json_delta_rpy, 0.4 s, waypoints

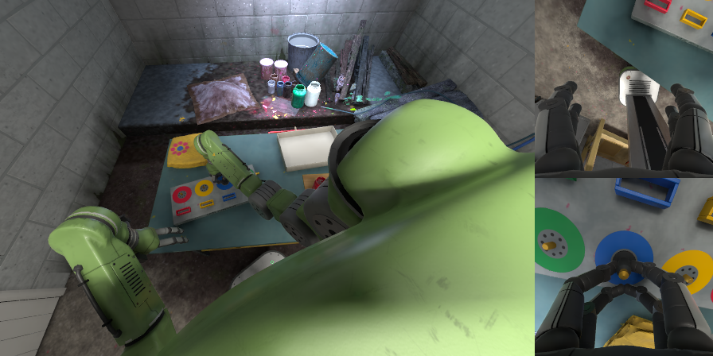R 562 -126 48, 1 0 -100, 3 100 0, 10, tips 19 -13 145, 18 14 145, -18 5 142, -18 -5 142. L 346 179 214, 0 0 -100, 0 -100 0, 126, tips 18 74 147, 18 -74 147, -18 -74 147, -18 74 147. Base. Head -37 60. Camera 88 -40 803, 39 -30 -87, -60 -80 0

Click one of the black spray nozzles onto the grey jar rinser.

{"right": {"position": {"x": -0.5, "y": 0.0, "z": 2.7}, "grip": 0.05, "thumb": {"thumb_x": -0.1, "thumb_y": -1.2, "thumb_z": 0.4}, "index": {"index_x": 0.0, "index_y": 0.2, "index_z": -0.8}, "middle": {"middle_x": 0.0, "middle_y": 1.1, "middle_z": 0.1}, "ring": {"ring_x": 0.0, "ring_y": -1.1, "ring_z": 0.1}}, "left": {"position": {"x": -1.3, "y": 0.2, "z": -0.3}}, "base": {"forward": -0.2, "left": -0.1, "turn_left": 0.0}}
